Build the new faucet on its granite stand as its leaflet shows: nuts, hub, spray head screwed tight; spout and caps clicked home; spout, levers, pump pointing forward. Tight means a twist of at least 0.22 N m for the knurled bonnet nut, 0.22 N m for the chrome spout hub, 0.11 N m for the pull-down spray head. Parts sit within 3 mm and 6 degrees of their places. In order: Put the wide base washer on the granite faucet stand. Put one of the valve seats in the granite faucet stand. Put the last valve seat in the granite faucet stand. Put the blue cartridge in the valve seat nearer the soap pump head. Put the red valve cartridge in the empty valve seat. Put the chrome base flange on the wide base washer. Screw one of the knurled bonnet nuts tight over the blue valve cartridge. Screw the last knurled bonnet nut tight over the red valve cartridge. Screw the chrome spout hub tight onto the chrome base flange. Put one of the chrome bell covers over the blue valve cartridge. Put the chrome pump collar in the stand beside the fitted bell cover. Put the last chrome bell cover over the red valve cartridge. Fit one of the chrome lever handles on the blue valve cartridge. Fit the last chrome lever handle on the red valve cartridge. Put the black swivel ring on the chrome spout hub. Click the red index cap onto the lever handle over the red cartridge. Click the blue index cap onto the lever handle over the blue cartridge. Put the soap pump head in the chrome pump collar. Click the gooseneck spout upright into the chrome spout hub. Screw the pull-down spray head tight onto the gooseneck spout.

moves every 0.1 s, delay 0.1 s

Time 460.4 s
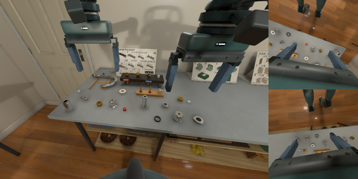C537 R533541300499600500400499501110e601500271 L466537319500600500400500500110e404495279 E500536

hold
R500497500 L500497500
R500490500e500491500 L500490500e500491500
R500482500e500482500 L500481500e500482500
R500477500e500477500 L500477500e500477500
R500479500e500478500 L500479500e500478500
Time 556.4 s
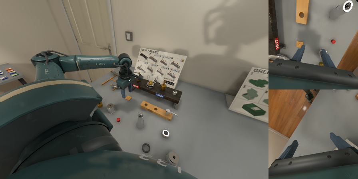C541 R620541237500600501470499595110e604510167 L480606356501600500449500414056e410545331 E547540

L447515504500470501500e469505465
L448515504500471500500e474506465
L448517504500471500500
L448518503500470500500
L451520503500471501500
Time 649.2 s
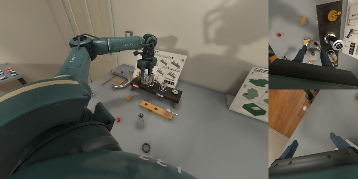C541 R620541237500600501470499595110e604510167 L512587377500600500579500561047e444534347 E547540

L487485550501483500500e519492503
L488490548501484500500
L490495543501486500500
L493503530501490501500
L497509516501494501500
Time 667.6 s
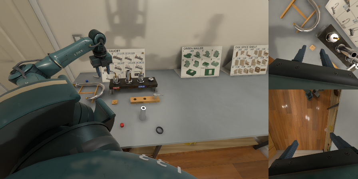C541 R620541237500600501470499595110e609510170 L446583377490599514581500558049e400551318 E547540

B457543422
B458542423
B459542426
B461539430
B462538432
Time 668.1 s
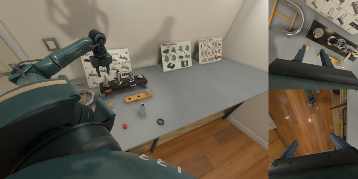C541 R620541237500600501470499595110e609510170 L446583377490599514581500558049e400551318 E547540

B464536435
B467533440
B469530444
B472527450
B474524455
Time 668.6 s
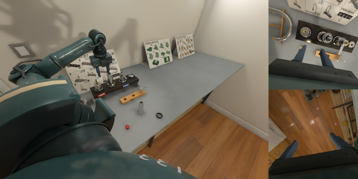C541 R620541237500600501470499595110e608510169 L446583377490599514581500558049e400551319 E547540

B477521461
B481518467
B485515473
B489511480
B492506487
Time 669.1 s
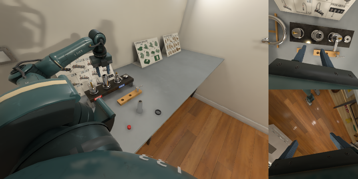C541 R620541237500600501470499595110e606510167 L446583377490599514581500558049e400551320 E547540

B496503493
hold
hold
hold
hold
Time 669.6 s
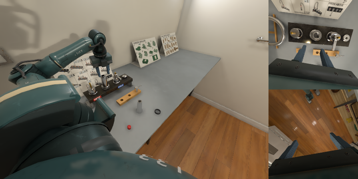C541 R620541237500600501470499595110e604510166 L446583377490599514581500558049e400551320 E547540

L485503499501503500500
L469507499501506501500
L455511499501509501500e480503470
L448512499502510501500e478499464
L445512498503511501500e480503462
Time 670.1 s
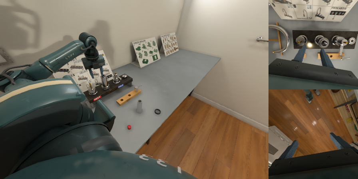C541 R620541237500600501470499595110e604510167 L432586377491598516587500550049e395553313 E547540

L446511498503511501500e485509465
L446511499502510501500e489508470
L446512499502510502500e491507472
L446513498503511502500e493506475
L447512498503511501500e495507478
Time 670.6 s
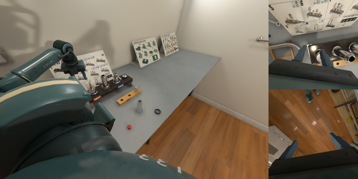C541 R620541237500600501470499595110e604510167 L403592376492597522595500533049e387556295 E547540

L446512498502511501500
L445512498502511501500
L446513498503511501500
L447514498503511501500e500506494
L448517498503511501500e501507500
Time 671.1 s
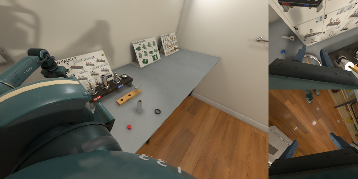C541 R620541237500600501470499595110e604510167 L375599374496596528599500513049e385558286 E547540

L450521499503511500500e502506506
L453527499502511500500e504506511
L458532499502511501500
L468538500503510501500
L479540501503509500500
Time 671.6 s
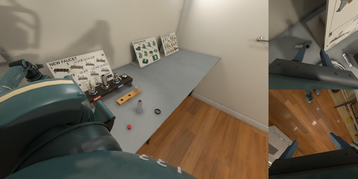C541 R620541237500600501470499595110e604510167 L350612373502595532600500493049e387562290 E547540

L489534501502507500500
L496523501501504501500
L500513501500502501500
L500508500
hold
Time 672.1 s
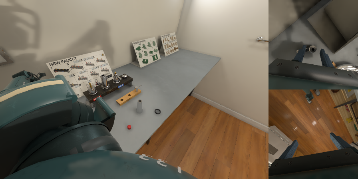C541 R620541237500600501470499595110e604510167 L346626373505594533599501485049e389566296 E547540

hold
hold
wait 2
L501510500
L501518500501499500500
L501518500
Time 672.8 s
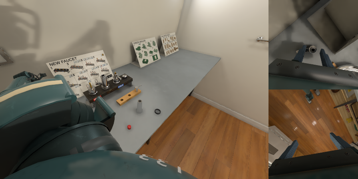C541 R620541237500600501470499595110e604510167 L346628373505594533599501485049e390567297 E547540

L501513500
hold
L500502500
hold
L500500500500500500492
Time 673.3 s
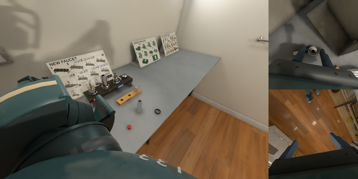C541 R620541237500600501470499595110e604510167 L346633373504594534599501485049e391569297 E547540

hold
L500500500500500500492
L500500500500500500492
L500500500500500500492
L500500500500500500492
